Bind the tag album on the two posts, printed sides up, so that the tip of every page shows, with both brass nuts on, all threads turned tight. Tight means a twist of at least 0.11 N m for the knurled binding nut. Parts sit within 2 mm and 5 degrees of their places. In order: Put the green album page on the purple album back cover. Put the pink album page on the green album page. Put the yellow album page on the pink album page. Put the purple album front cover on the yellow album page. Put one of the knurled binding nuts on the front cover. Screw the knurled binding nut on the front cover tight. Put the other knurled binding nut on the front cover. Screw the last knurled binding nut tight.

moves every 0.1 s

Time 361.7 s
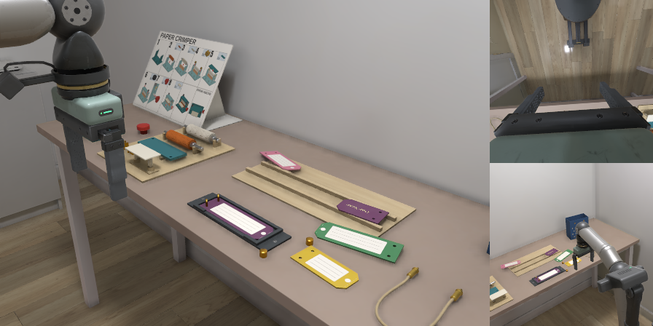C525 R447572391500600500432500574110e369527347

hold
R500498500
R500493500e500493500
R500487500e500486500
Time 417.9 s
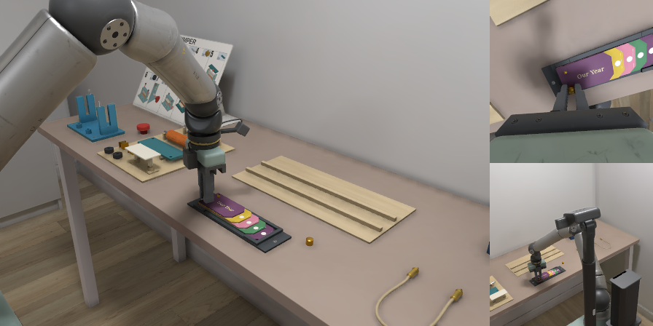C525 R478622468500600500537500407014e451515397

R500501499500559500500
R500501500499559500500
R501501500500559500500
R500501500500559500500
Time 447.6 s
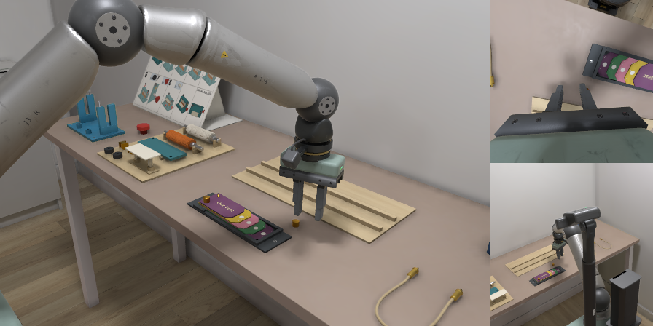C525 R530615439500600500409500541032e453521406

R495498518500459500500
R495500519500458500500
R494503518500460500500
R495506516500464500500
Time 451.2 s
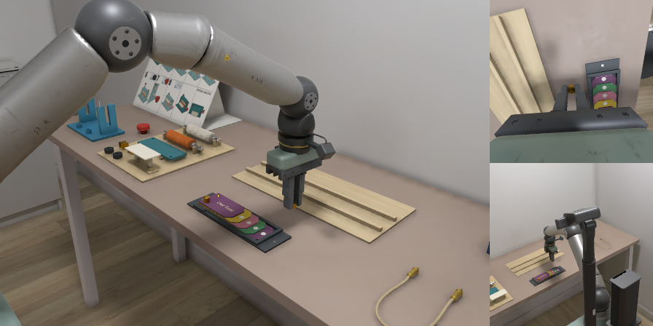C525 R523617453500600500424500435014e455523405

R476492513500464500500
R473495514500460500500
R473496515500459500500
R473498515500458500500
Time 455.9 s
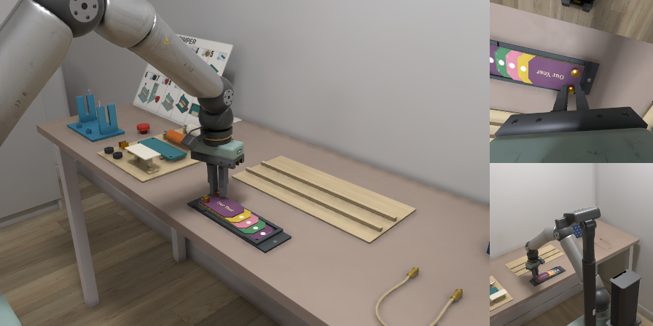C525 R484622474500600500420500560014e437513416

R500501500500559500500
R500501500500559500500
R500501500500558500500
R500501500500558500500
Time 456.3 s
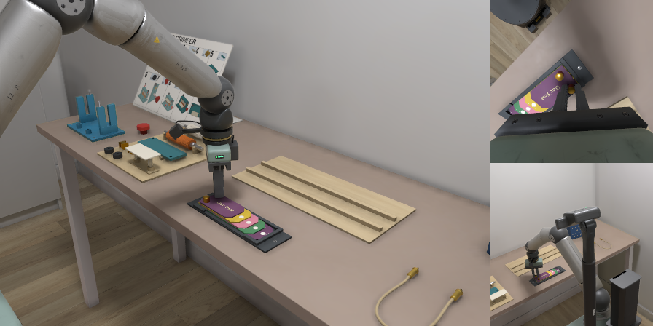C525 R484622474500600500497500600014e431513421

R500501500500559500500
R500501500500559500500
R500501500500559500500
R500501500500559500500
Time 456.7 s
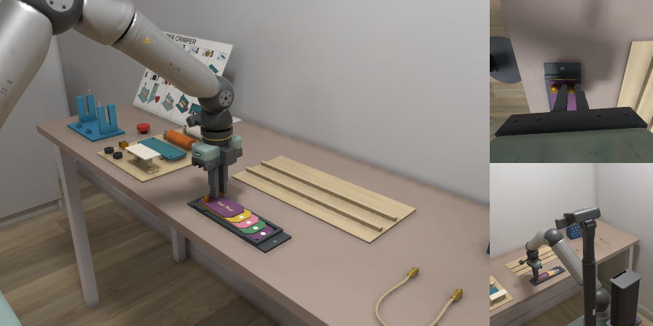C525 R484622474500600500576500564014e425514427

R500501500500558500500e490503510
R499501500500558500500
R500501500500559500500
R500501500500559500500
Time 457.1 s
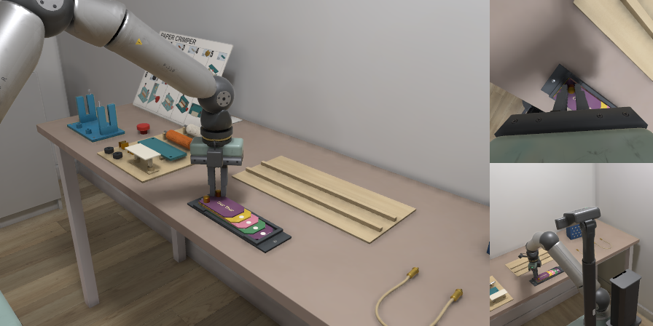C525 R484622474500600500598500481014e420516432

R500501500500559500500
R500501500500555500500
R500501500500534500500
R500501500
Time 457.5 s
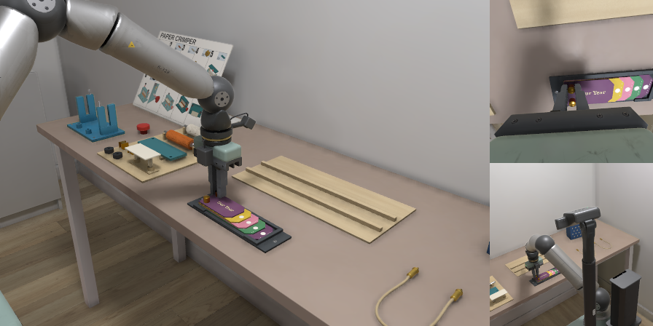C525 R484622474500600500567500426014e415518437

R500501500
R500501500500500500500
hold
R500501500500500500510
R500501500500500500509
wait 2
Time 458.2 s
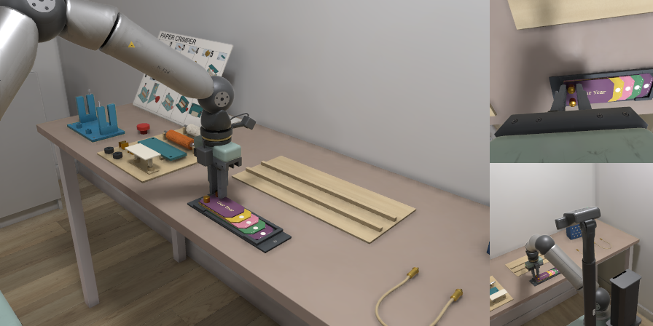C525 R484622474500600500567500426023e415518437

R500500500500495500500
R500500500500475500500
R500500500500453500500
R500500500500443500500
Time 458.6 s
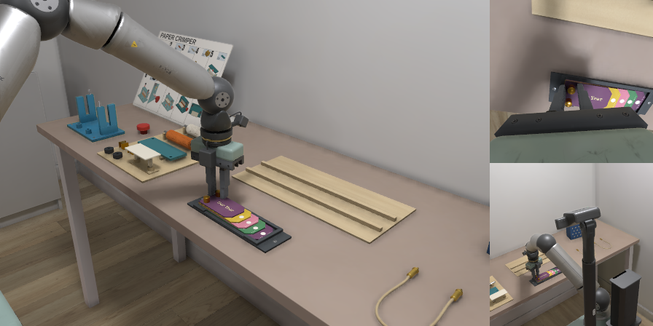C525 R484623474500600500590500456023e417517435

R500499500500442500500
R500500500500441500500
R500500500500441500500
R500500500500442500500
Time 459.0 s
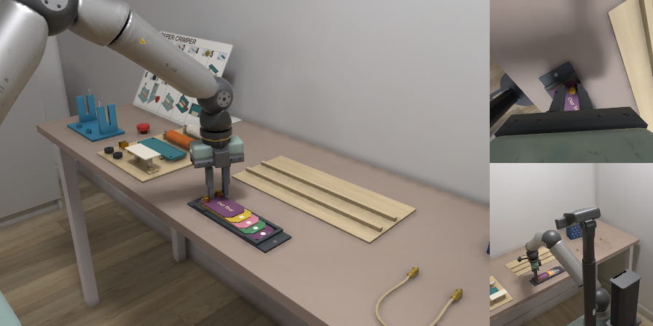C525 R484623474500600500591500542023e423514429

R500500500500442501500
R500499500500441501500
R500500500500441500500
R500500500500441500500
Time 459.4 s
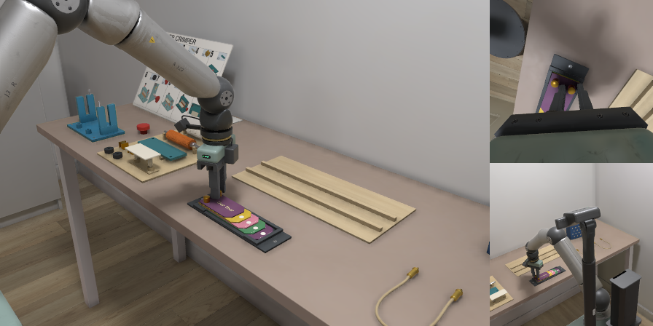C525 R484623474500600500524500597023e429513423

R500500500500442500500
R500500500500442500500
R500500500500441501500
R500500500500441501500
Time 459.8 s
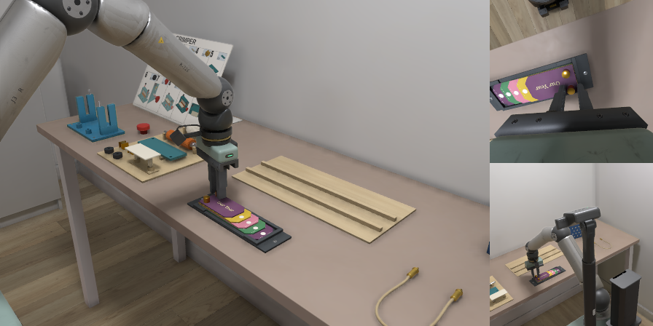C525 R484623474500600500448500585023e435513418

R500500500500441500500
R500500500500441500500
R500501500500442500500
R500500500500442500500
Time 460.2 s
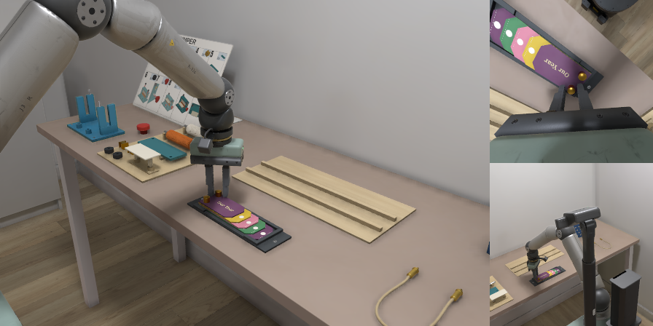C525 R484623474500600500400500502023e441514413

R500500500500441500500
R501500500500441500500
R500500500500441500500
R500500500500442500500
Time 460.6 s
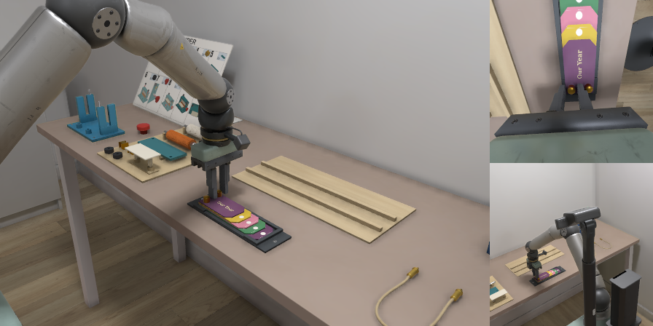C525 R484623474500600500437500422023e447516407

R500500500500442500500
R500500500500441501500e517510485
R500500500500442501500
R501500500501446500500
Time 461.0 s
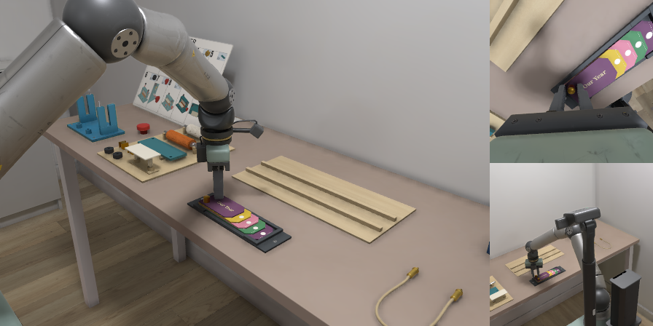C525 R484622474500600500510500401023e454520401

R500500500501453500500
R500501500500468500500
R500501500500483500477
R499500500500493500500
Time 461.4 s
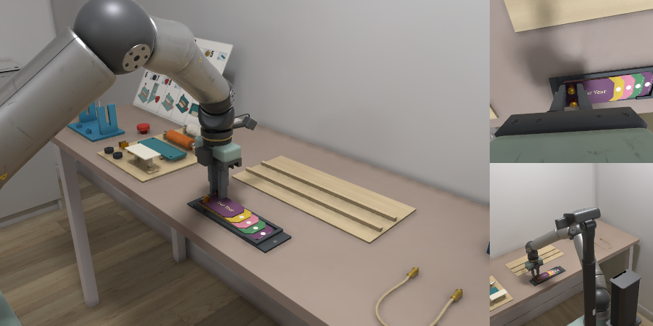C525 R484623474500600500566500425014e457522398

hold
hold
R500500500500504500500
R500500500500525500500
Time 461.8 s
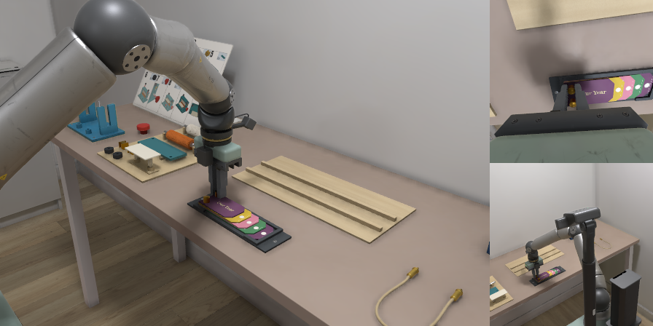C525 R484623474500600500565500424014e457522399

R500500500500547500500
R500500500500557500500
R500500500500559500500
R500500500500559500500
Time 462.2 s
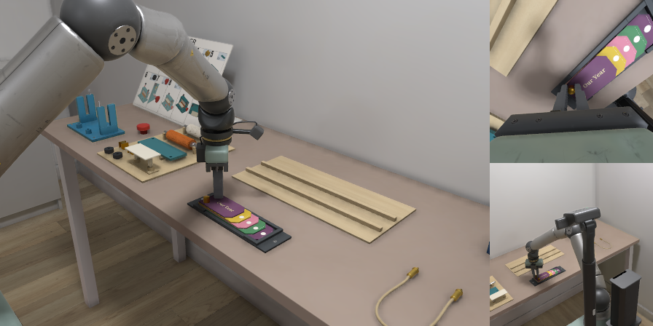C525 R484623474500600500492500400014e451518403

R500500501500559500500
R500500500500558500500
R500500500500558500500
R500500500500558500500
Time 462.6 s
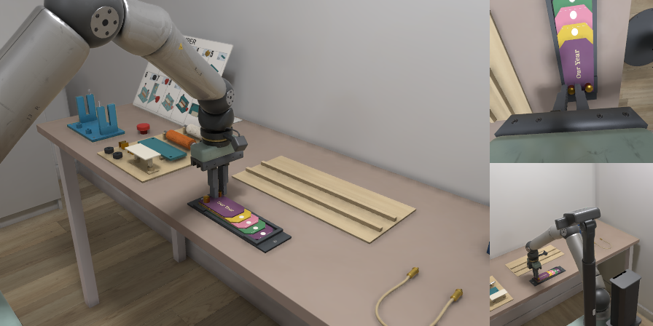C525 R484623474500600500417500444014e445515409

R500500500500559500500
R500500500500559500500
R500500500500558500500
R500500500500559500500
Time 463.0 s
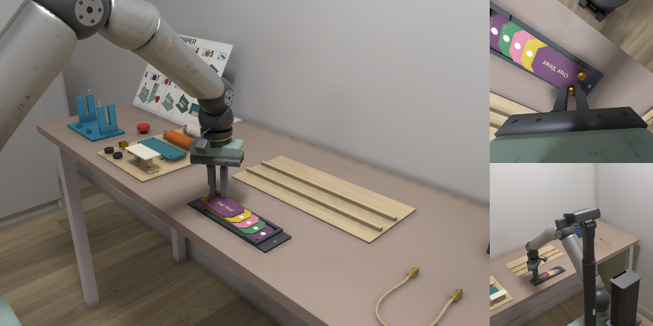C525 R484623474500600500405500530014e438513414

R500500500500559500500
R500500500500559500500
R500500500500558500500
R500500500500558500500
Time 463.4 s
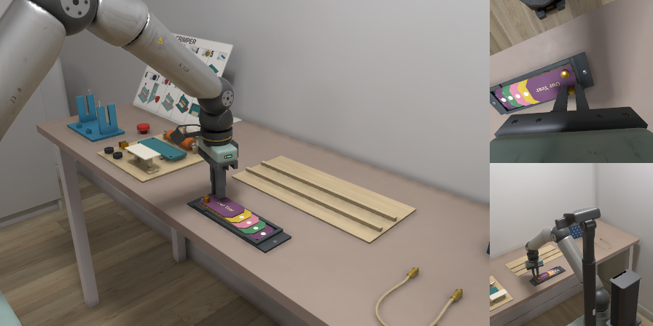C525 R484623474500600500454500589014e432513420

R500500500500559500500
R500500500500559500500e490501510
R500500500500559500500
R500500500500559500500
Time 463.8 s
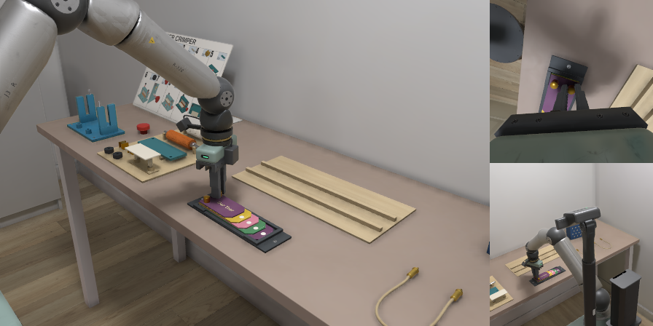C525 R484623474500600500541500591014e427514425

R500500500500559500500
R500500500500558500500
R500500500500558500500
R500500500500559500500
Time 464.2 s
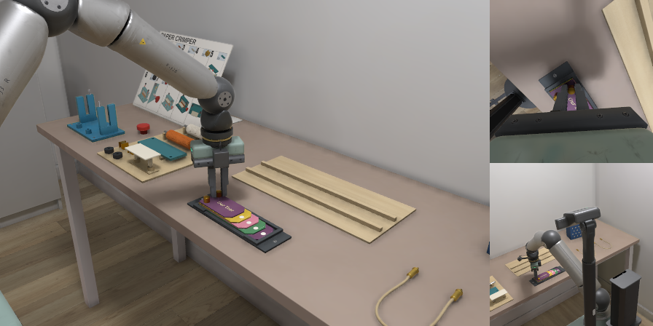C525 R484623474500600500599500514014e422515431

R500500500500559500500
R500500500500558500500
R500501500500554500500
R499500500500534500500
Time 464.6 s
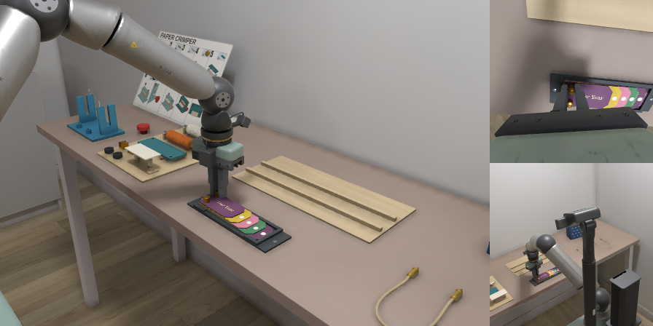C525 R484623474500600500575500433014e416518437

R499500500500512500500
hold
hold
R500500500500500500510
